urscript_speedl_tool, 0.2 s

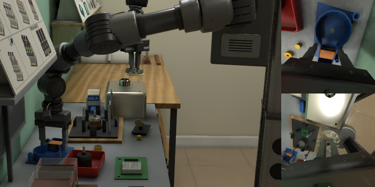R -18 353 1693, 0 100 0, 85 0 52, 14. L -281 547 1345, 0 100 0, -97 0 24, 68. Base. Camera 1333, 0 26 97, 100 -2 0

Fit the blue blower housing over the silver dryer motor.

speedl(in_tool([0.000, 0.000, 0.000, 0.00, 0.00, 0.00]), a=5) # right
rq_move(237) # right
speedl(in_tool([0.001, -0.001, 0.004, 0.00, 0.00, 0.00]), a=5) # left
rq_move(97) # left
set_base([0.000, 0.000, 0.00])
